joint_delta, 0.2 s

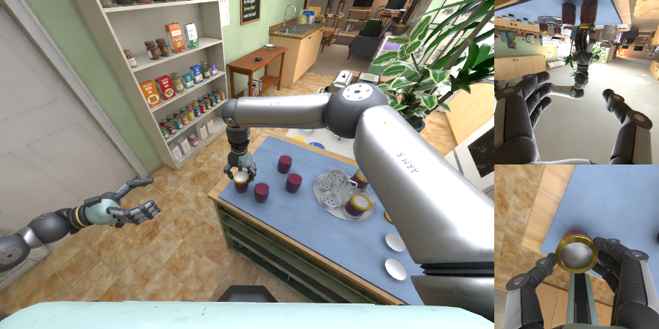R joints 99 -1 -113 72 -72 16 -110, 565 33 990, 0 -1 -100, 6 -100 1, 61, tips 0 -39 145, 23 33 146, 0 39 146, -23 31 146. L joints 79 105 -121 120 14 51 -30, 394 298 1116, 45 -89 -2, 90 45 1, 84, tips 0 52 145, 23 -49 147, 0 -50 147, -23 -49 147. Torso joints 818. Base. Camera 133 4 1543, 67 0 -74, 1 -100 0

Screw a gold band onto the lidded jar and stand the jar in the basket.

R495499500496500495773485t500516498i500491499m500488499r500494499 L500498499499501500500501t500500500i500499500m500500500r500500500 B500500500
